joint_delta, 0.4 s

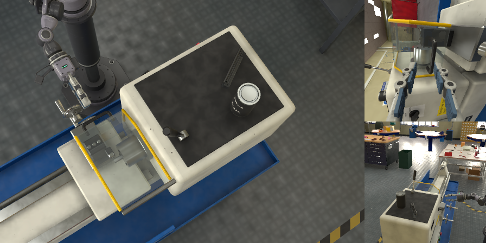R joints 57 1 148 69 46 12, 365 -268 1049, 94 -22 -25, -26 1 -97, 35. Camera 847 -493 2454, -14 27 -95, 73 68 8

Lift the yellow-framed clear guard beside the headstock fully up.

R434640588462432573500
